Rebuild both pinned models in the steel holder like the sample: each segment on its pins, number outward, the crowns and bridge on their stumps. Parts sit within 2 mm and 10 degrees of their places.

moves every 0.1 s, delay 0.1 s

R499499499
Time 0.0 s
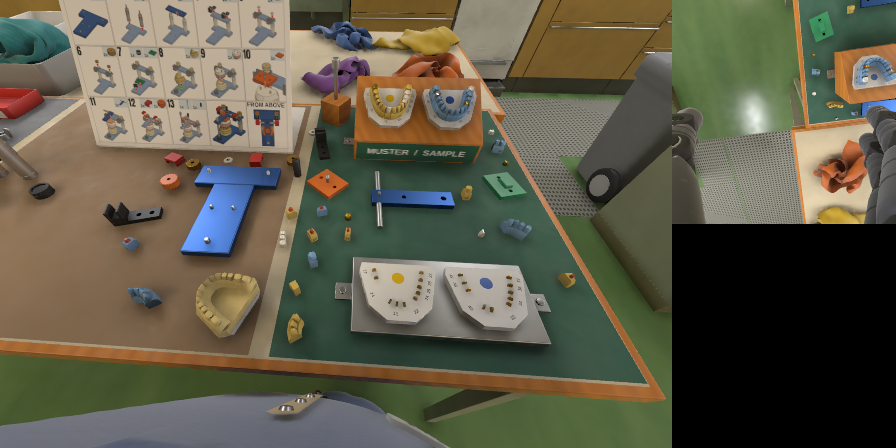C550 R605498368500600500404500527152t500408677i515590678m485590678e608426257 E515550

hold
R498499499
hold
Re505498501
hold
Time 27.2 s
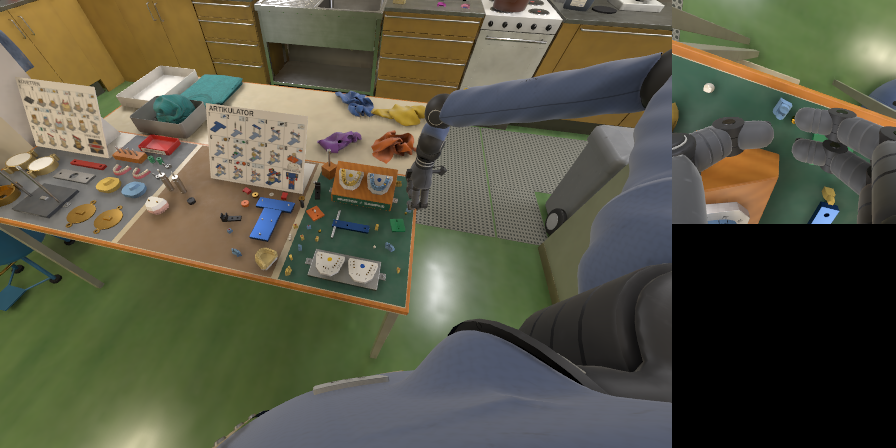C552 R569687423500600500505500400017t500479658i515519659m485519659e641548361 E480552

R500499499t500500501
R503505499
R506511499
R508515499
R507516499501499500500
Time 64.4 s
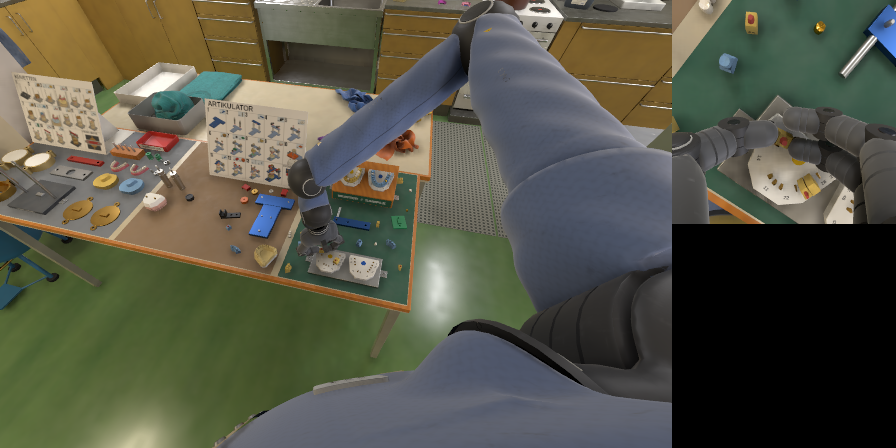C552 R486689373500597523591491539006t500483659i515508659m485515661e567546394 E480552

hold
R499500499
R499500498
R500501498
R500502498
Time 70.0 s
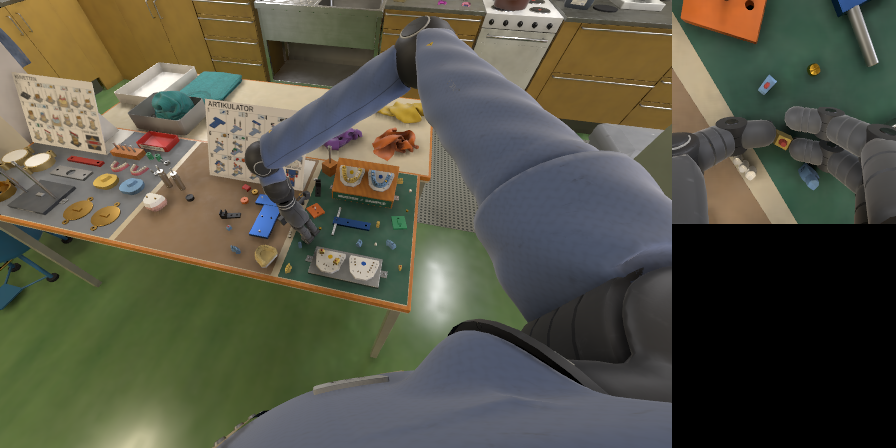C552 R471696393521597508572491432009t500481659i515509660m485516660e541552394 E480552

Rt500504499
Rt500502499
hold
hold
R501491498501499500500
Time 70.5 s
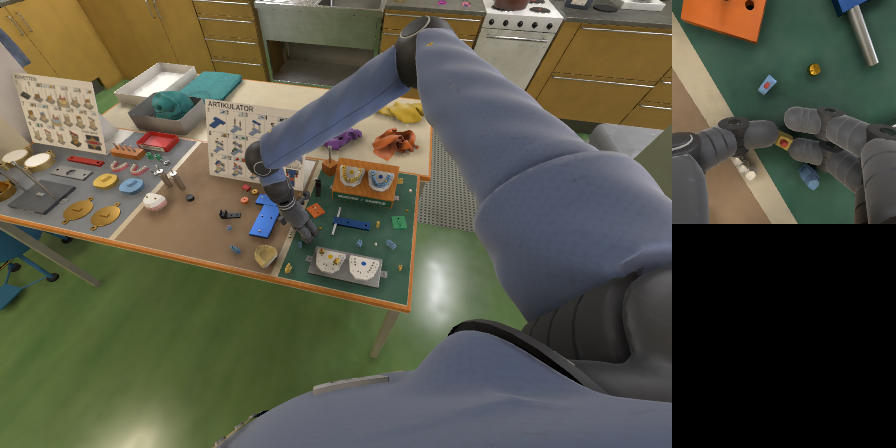C552 R471696393521597508572491432007t500483659i515509659m485516660e541552394 E480552

R503483496501497500500
R508478491500494500500
R515477485500490500500
R524477479500484500500e524478500
R531481473499479500500
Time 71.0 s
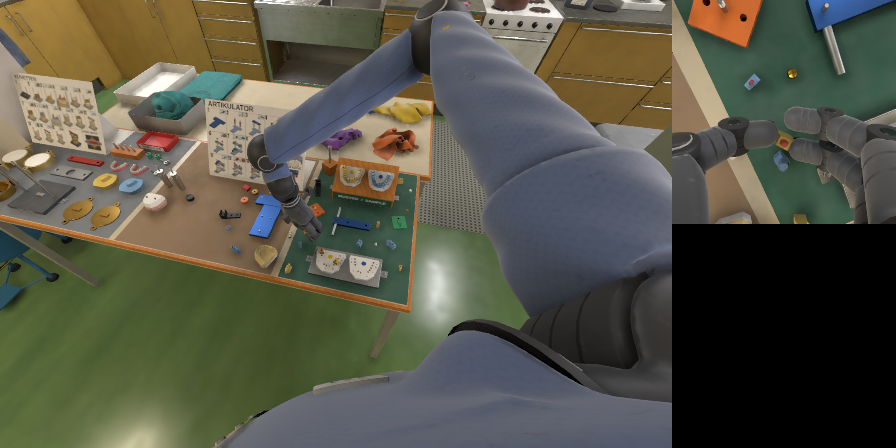C552 R478686388519597513583491444007t500483658i515509659m485516660e549542394 E480552

R537486467499475500500t500502499m500497499
R542493463500472499500i500499500
R540497464500472499500t500503499m500496499e534496497
R535500468499476500500e533498496
R523505479499484500500e525506498
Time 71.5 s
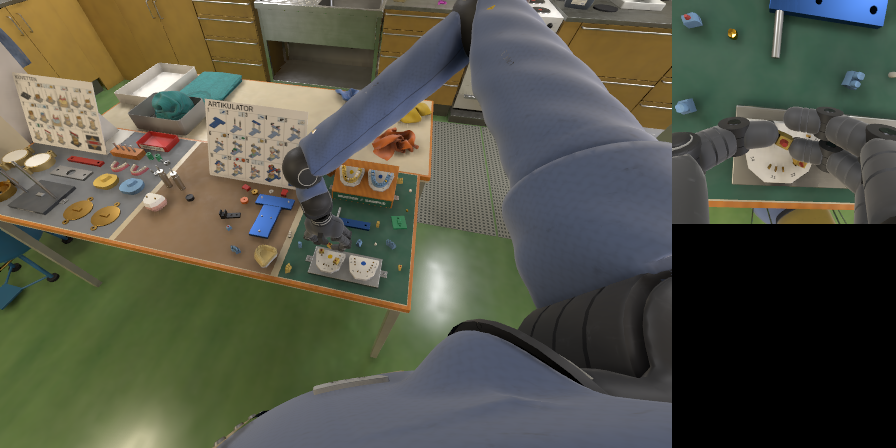C552 R498682370511598519599491490006t500483659i515509659m485515661e567536393 E480552

R511510489500492499500t500504498i500499499m500495498e518518499
R503508495e511518499
Re508509499
hold
hold
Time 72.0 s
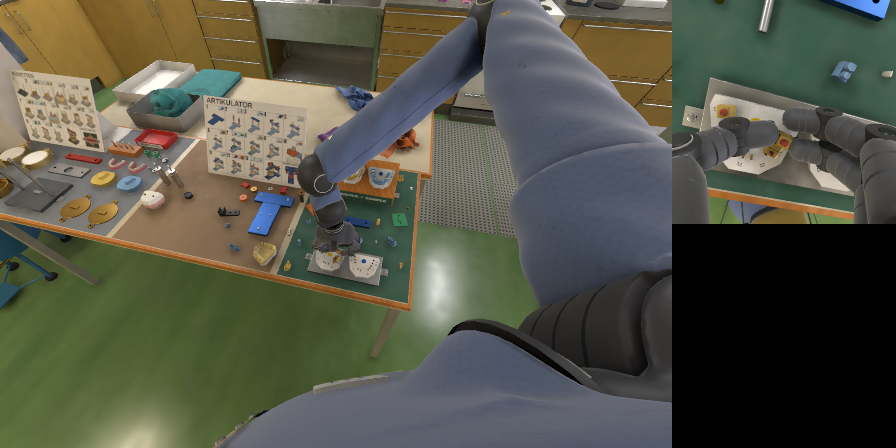C552 R501682367510597520600491498006t500484659i515508659m485516661e571539393 E480552

hold
hold
R500504499
R500509499
R499508499
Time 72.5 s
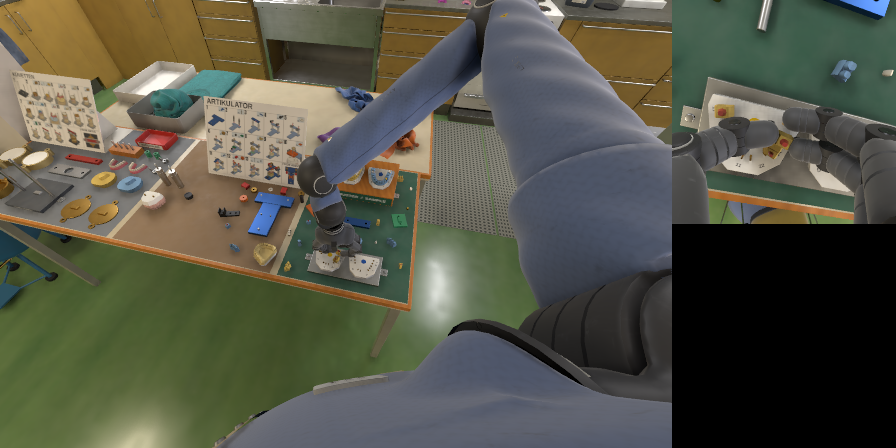C552 R501685367510597520599490497006t500484659i515508659m485516661e570541393 E480552

R499504499
hold
R499499498
R498499498
hold
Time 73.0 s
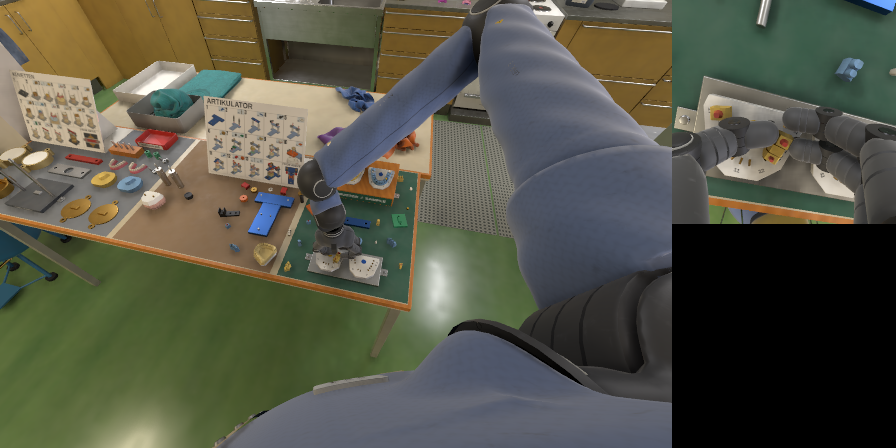C552 R501686367510597520599490497006t500484659i515508659m485516661e570542393 E480552

hold
R500499499
R500500499
hold
hold
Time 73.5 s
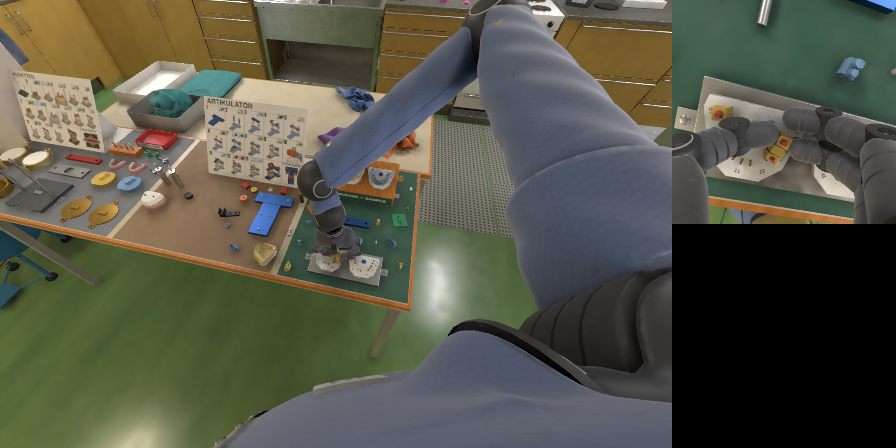C552 R501687367510597520599490497006t500484659i515508659m485515661e570543393 E480552

R500500499
R500501499
R500502499
R499502499
hold
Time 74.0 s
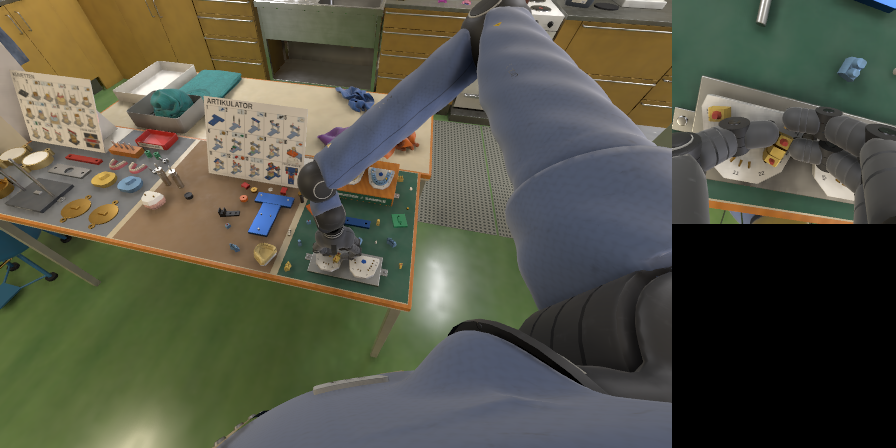C552 R501688367510597520599490497006t500484659i515508659m485515660e570544393 E480552

hold
Rt500502499m500496499
Rt500501500m500499500
Rt500499500i500501500m500501500
Rt500498500i500503500m500502500
Rt500496500i500504500m500504500
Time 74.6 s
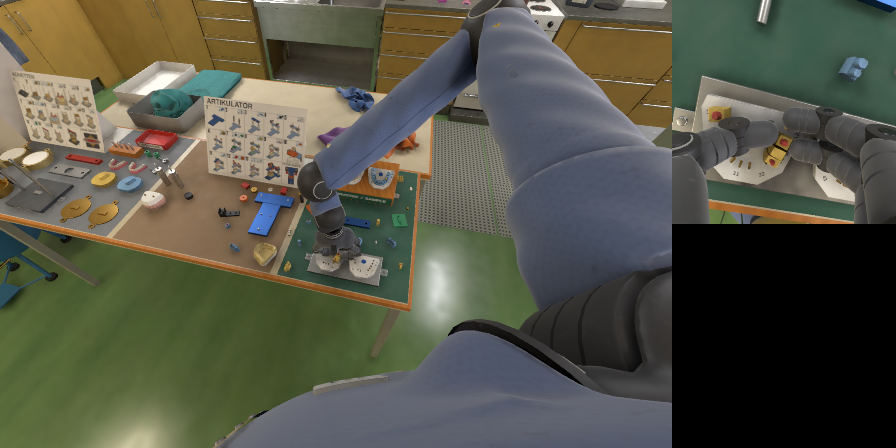C552 R501688367510597520599490497008t500483659i515509659m485516660e570544393 E480552

Rt500495500i500505500m500505500
Rt500495500i500509501m500506500
Rt500495500m500505500
Rm500501500
Rm500498500
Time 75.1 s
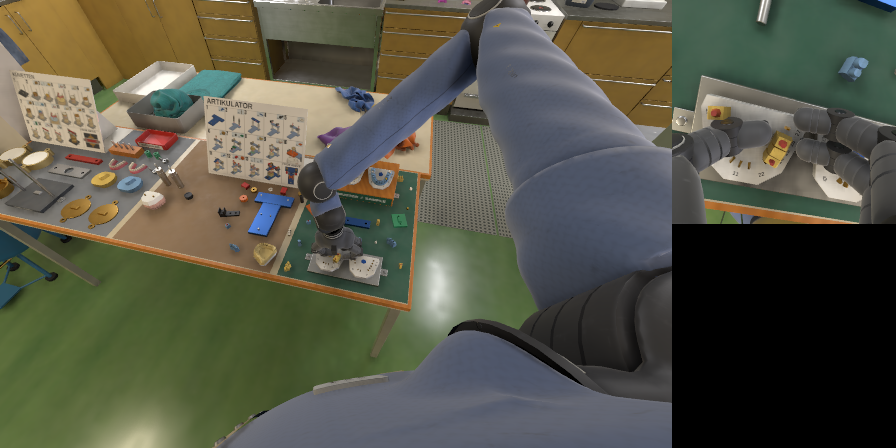C552 R501688367510597520600490497022t500477658i515519660m485523660e570544393 E480552

R500497498t500500501
R500491498t500501500i500501500
R500483499t500499500i500504501m500502500
R501474501500501500500t500499500
R503469503500504500500e512476496
